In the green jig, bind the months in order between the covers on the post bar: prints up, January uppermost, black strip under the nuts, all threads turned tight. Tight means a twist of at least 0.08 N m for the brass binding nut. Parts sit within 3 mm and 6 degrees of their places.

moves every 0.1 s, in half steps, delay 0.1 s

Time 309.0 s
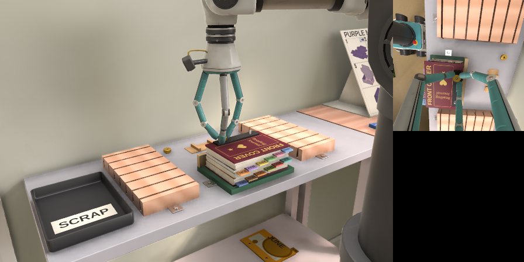C521 R513569427500600500480500598017t500483698i509504697m486511699e601491405

R504498498500364500500i495494498
R504498500500366500500t500505498i495492498e504458529
R503496503500366500500t500505498
R503496503502366499500i495491497
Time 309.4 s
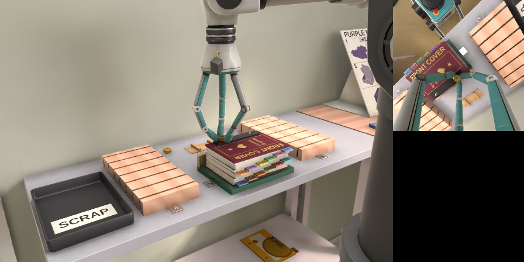C521 R513569426500600500417500556017t500484698i508506697m486511699e602485410

R503498501502364499500i495491497
R503498503502364499500t500504499i494492496
R501496502500364500500
R499496503500364500500i493496497e497460523
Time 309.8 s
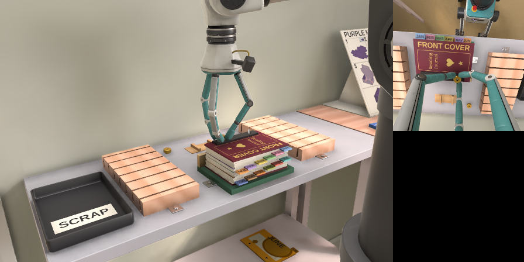C521 R513570427500600500402500481015t500487697i509500697m484511700e602479413

R498496501500364500500t500501500i494498498m503499499
R497496499500366500500i495500498m505500498
R497496497500366500500t500501500i494500498m508502498
R497496497500364500500t500501500i493498498m510503498
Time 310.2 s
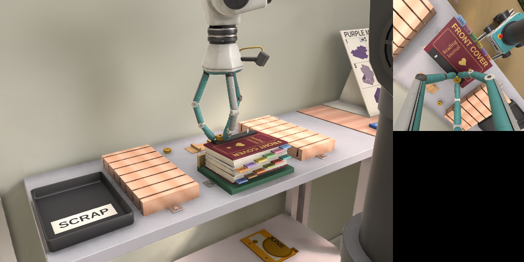C521 R514569427500600500443500418017t500487697i508501696m479508700e601473417

R496496495500364500500t500500499m511503498
R496496495500364500500t500499500i489495496
R496498495501364502500i489495496m508505499e494466516
R495496498499364503500i490495496m505503499
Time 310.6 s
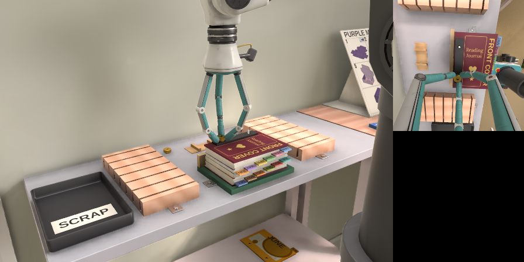C521 R514569427501600500517500402016t500484697i509504697m487510699e600469419

R495496498498364501500i490493496
R494496496500364500500i492492496m498499501
R493498494500388500500i494492496m496498501
R492498493500430500500t500503500i496492497m496498501
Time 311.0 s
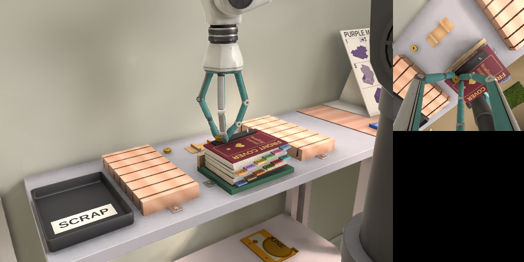C521 R514569428500600500582500442013t500483698i504505696m491513698e599463422

Rt500504499
R495498494i499491498
Rt500505499m499500500
Ri499492498
